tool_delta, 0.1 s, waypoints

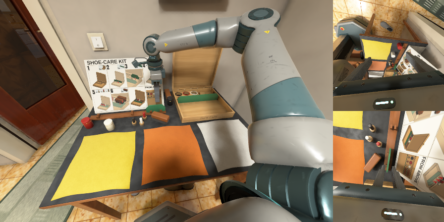R -51 356 510, 0 100 0, -14 0 99, 24. L -525 177 231, 45 87 22, -45 0 89, 128. Head -26 41. Camera 459, 0 66 75, 100 0 0

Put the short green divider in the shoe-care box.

R513498516501500499500 L499500500 E502500
